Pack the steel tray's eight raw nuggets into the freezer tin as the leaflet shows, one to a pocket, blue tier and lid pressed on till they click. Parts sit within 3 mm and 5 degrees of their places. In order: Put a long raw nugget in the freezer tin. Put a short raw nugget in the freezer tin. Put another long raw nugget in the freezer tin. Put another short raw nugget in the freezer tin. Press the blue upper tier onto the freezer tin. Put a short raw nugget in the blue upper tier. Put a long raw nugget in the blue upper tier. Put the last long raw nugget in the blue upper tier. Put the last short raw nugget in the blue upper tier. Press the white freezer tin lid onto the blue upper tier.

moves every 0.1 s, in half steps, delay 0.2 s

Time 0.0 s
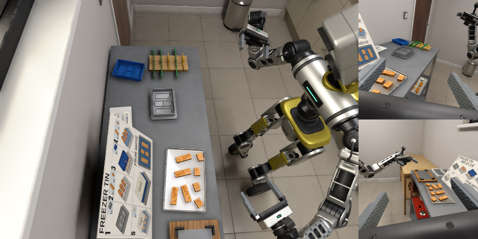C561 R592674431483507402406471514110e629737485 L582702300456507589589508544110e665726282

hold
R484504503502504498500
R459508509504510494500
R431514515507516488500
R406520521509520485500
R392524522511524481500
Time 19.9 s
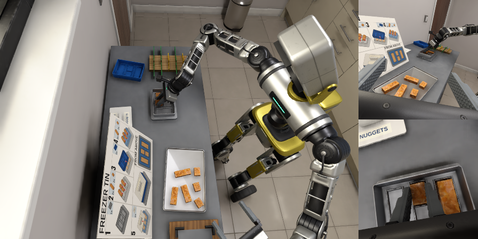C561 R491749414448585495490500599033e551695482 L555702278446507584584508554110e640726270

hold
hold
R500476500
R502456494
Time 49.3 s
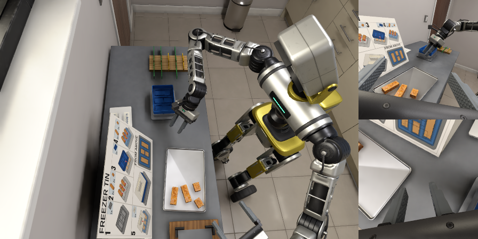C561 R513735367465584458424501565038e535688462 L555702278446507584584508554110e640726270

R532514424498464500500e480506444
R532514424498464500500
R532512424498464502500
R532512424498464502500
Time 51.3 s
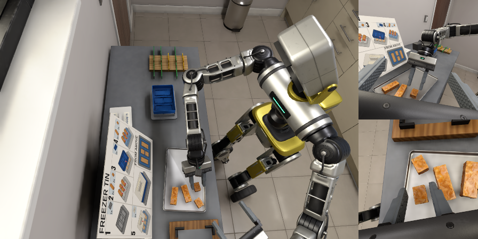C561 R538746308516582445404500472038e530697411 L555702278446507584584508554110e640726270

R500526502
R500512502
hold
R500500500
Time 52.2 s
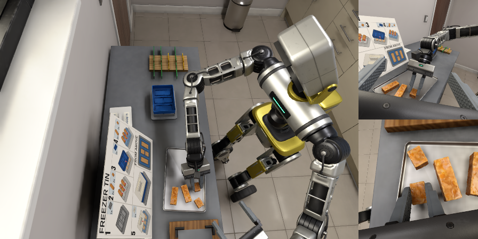C561 R538753308515582445404500473024e531701410 L555702278446507584584508554110e640726270

hold
R500476500
R500454504500502500500
R486450527500514500500
R474460554500526500500e481472561
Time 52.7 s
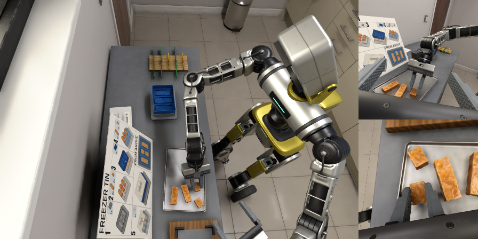C561 R538752308515582445404500473024e531700411 L555702278446507584584508554110e640726270

R467468570498534500500e482470575
R464480574500536500500e490482577
R464486574500536500500e496488574
R464486575500536498500e501488570
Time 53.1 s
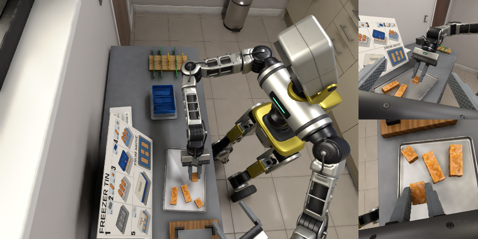C561 R534742318505582443400500490024e527694422 L555702278446507584584508554110e640726270

R462486575500536500500e505490571
R462486575500538500500
R464488575502538500500
R464490575502536500500
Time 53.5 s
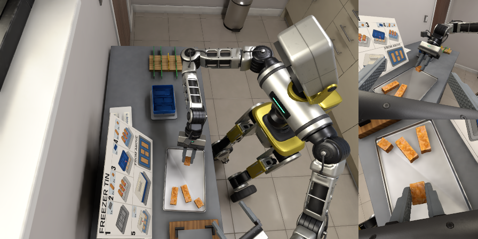C561 R525738337487582443402500521024e528691442 L555702278446507584584508554110e640726270

R464492577500536500500
R464492577500538498500
R464492577500538498500
R464492577500536500500
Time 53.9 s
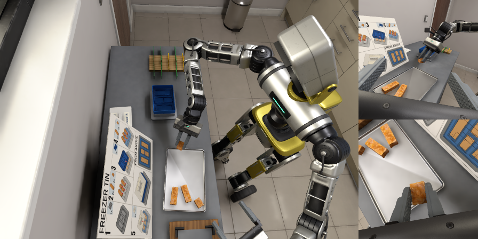C561 R518736352474582448411500545024e531690452 L555702278446507584584508554110e640726270

R464494577502536500500e522484548
R466496578502536500500
R464496579500538500500
R466496580500538500500
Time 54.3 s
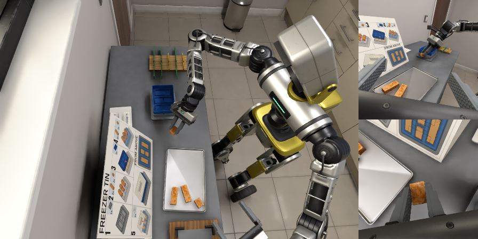C561 R510735369461582458427501568024e536688464 L555702278446507584584508554110e640726270

R466496580502536500500
R466498580500536500500
R466500580500538500500
R468500580500538500500
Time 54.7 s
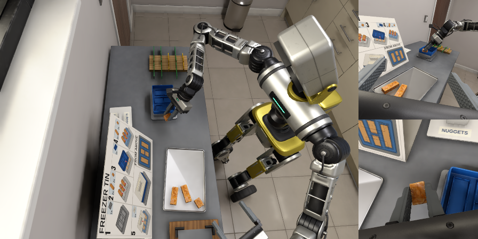C561 R502734387451582470448500586024e542686474 L555702278446507584584508554110e640726270

R468500580500536500500
R468500576502534500500
R475502562502528500500
R483502543500522500500
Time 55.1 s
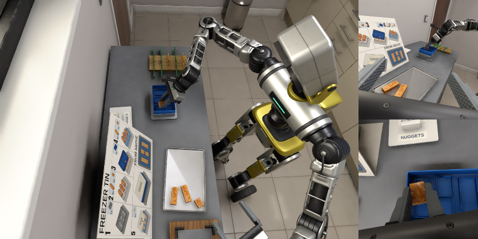C561 R495734404445582485474501597024e548684481 L555702278446507584584508554110e640726270

R490500521
hold
hold
R500500500
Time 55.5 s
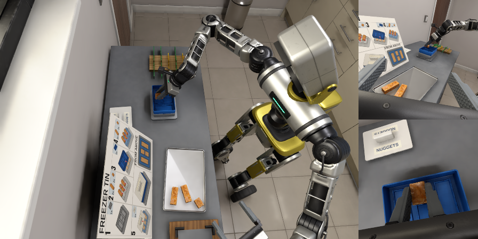C561 R491734414443582494490501600024e551684484 L555702278446507584584508554110e640726270

R500504500
R500524500e496498496
R500544500
R500540500
R502526500500500500510
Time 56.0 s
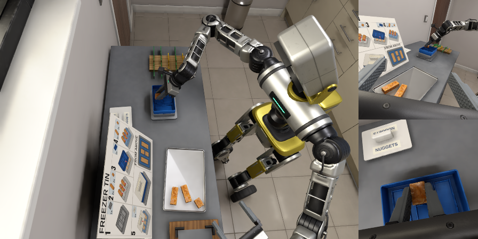C561 R491736414443582494490500600024e551683483 L555702278446507584584508554110e640726270

R500510500500500500507
R500504500
hold
hold
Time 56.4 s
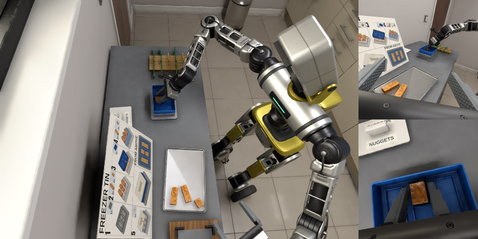C561 R491742414443582494490500600031e550685483 L555702278446507584584508554110e640726270

hold
R500474500
R502450494500498500500
R508448471500488500500
R514460443500476500500
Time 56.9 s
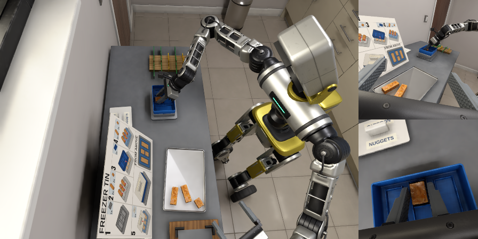C561 R491739414443582494490500599031e551684483 L555702278446507584584508554110e640726270

R520482423500468500500
R522502415500462500500
R525510414500460500500
R525512414500462500500
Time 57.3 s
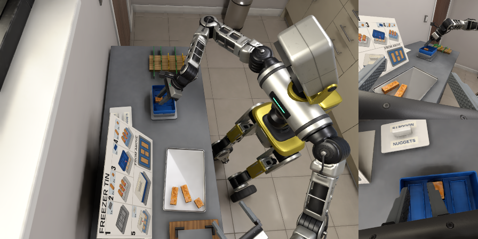C561 R495732401445582483471500596031e545685478 L555702278446507584584508554110e640726270

R527512414500462500500e469510460
R526512416500462500507e469506456
R526510416500462500500e471508456
R526510416500462500500e472508452
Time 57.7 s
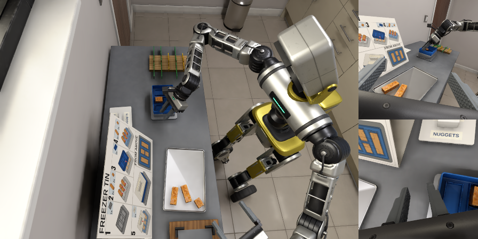C561 R500735382453582468444500583031e539687469 L555702278446507584584508554110e640726270

R526510416498462500500
R526510416498462500500
R526510416500462500500
R526510416500462500500
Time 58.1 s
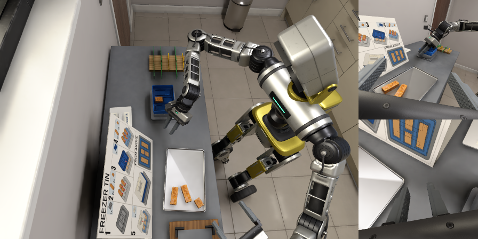C561 R506737363464582456423500564038e533689458 L555702278446507584584508554110e640726270

R528510416500462500500
R528510418500462500500
R528510418498462500500
R528510418498462500500e489502431
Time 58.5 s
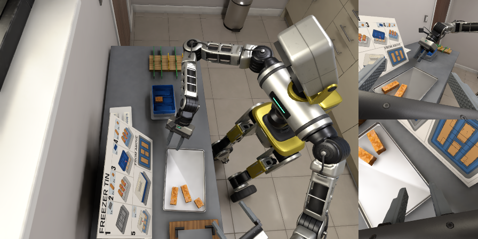C561 R511739347476582449409500542038e529691447 L555702278446507584584508554110e640726270

R528512418500462500500
R526510418500462502500
R528510420500462500500
R528510420498462500500
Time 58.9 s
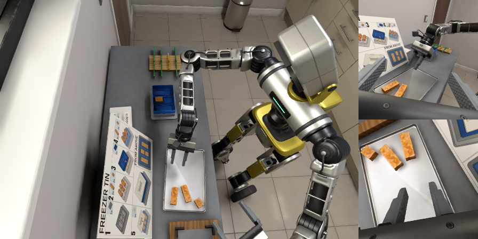C561 R517741329492582444401500514038e527692432 L555702278446507584584508554110e640726270

R528510422498462500500
R526510426500464500500
R523508440500470502500
R517504457498478502500
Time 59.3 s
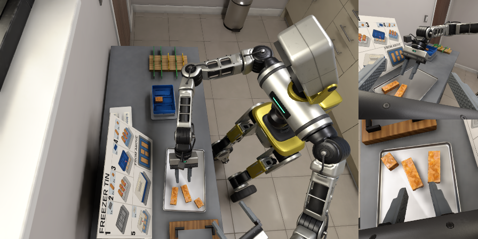C561 R524744309511582444402501482038e530695409 L555702278446507584584508554110e640726270

R508502479
R500500494500498500500
R500500500
hold
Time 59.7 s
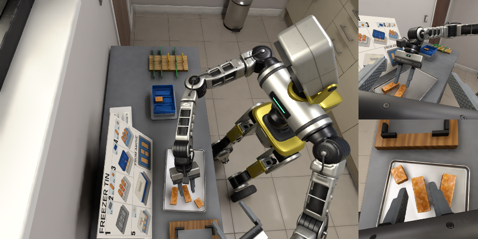C561 R527745301518582445405500469038e532696402 L555702278446507584584508554110e640726270

R500504500
R498524500
R500544500500498500500
R502540500
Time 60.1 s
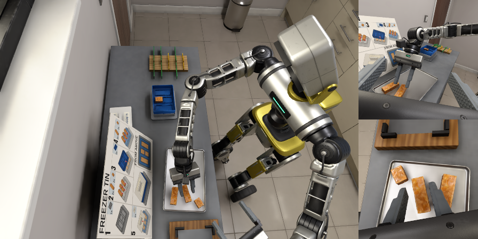C561 R527745301518582445405500469038e532696402 L555702278446507584584508554110e640726270

R500524500
R500512500
hold
hold
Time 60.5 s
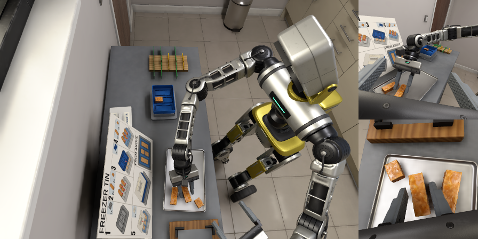C561 R527753301518582446405500468038e534700401 L555702278446507584584508554110e640726270

R500498500500500502462
hold
R498500500
hold
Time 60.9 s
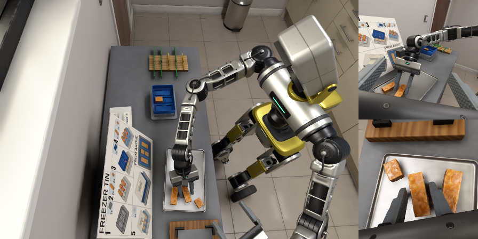C561 R527753301518582446405500468024e534700401 L555702278446507584584508554110e640726270

hold
hold
R500476500
R500452506500504500500
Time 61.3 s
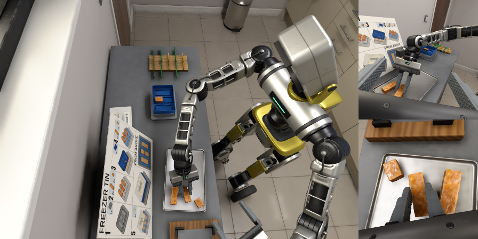C561 R527753301518582446405499468024e534700401 L555702278446507584584508554110e640726270

R489448535500516500500
R481460565500526498500
R478472583500534498500
R475480586500536500500
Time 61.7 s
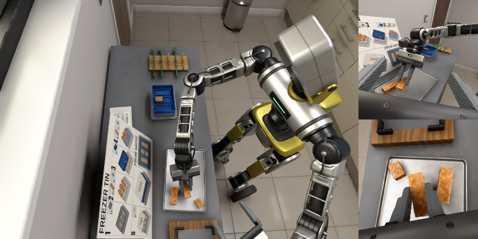C561 R525745306513582444403499476024e531696406 L555702278446507584584508554110e640726270

R475484588500538500500
R475486590500538498500
R475488590502538498500
R475488590502538500500
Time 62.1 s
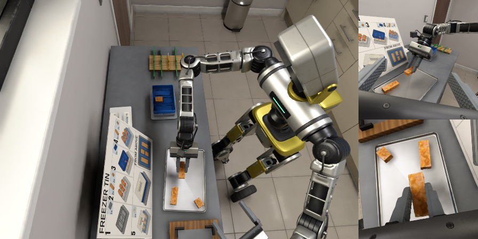C561 R519740328495582442400500508024e526692431 L555702278446507584584508554110e640726270

R475488588500538500500
R475490590500538500500e516484575
R475490590502538500500
R477490591500536498500
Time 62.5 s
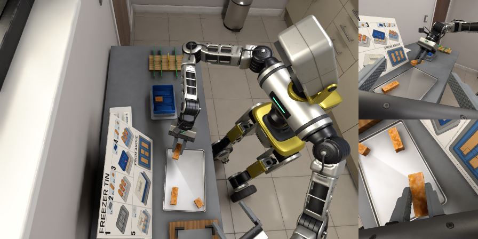C561 R514737348479582446407499536024e529689449 L555702278446507584584508554110e640726270

R477492593500536498500
R475494592500538500500
R475494592502538500500
R477494593502538500500
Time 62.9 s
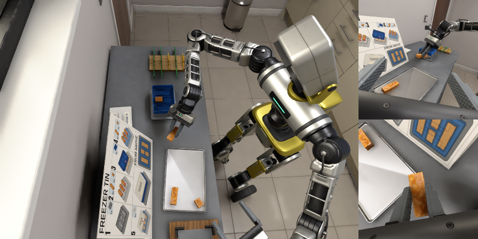C561 R509735368465582454421500561024e536687465 L555702278446507584584508554110e640726270

R477496593500538500500
R477496593500538500500
R477496593502538500500
R479498593502538500500
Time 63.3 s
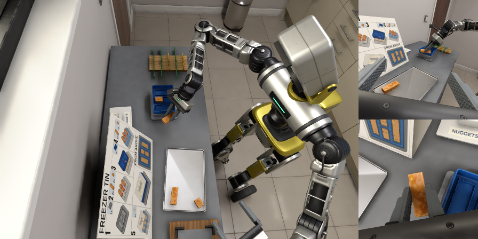C561 R504734389453582466441500581024e545685477 L555702278446507584584508554110e640726270

R479500595500538500500
R477500595500538500500
R479500595500538500500
R479500589500536500500
